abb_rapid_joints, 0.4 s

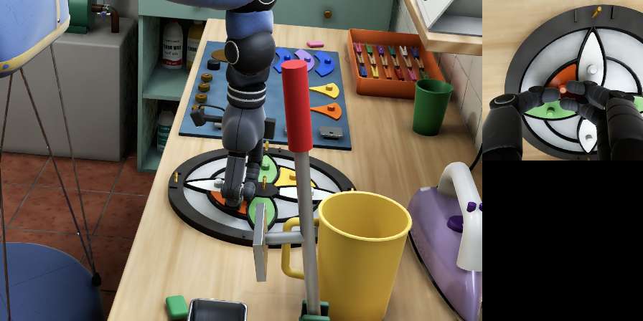R joints 115 59 -125 109 -74 8 48, 694 -451 858, -1 0 -100, 1 100 0, 4, tips 0 -16 159, 15 15 161, -15 6 158. Torso joints 613. Base. Camera 869 -1579 1522, -14 88 -46, 98 19 7
MoveAbsJ [115.2,58.8,-125.0,108.9,-73.9,7.7,47.8], vmax, fine, tool0;
g_MoveTo 3.6;
Set_thumb [0.0,-15.9,158.7];
Set_index [15.2,14.6,161.1];
Set_middle [-15.2,5.9,157.6];
Set_torso [613.1];
Set_base [0.0,0.0,0.0];

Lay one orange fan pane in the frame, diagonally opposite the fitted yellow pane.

MoveAbsJ [114.9,58.8,-125.0,108.8,-73.7,7.5,47.7], vmax, fine, tool0;
g_MoveTo 3.1;
Set_thumb [0.0,-16.9,158.3];
Set_index [15.2,15.2,161.1];
Set_middle [-15.2,6.8,157.5];
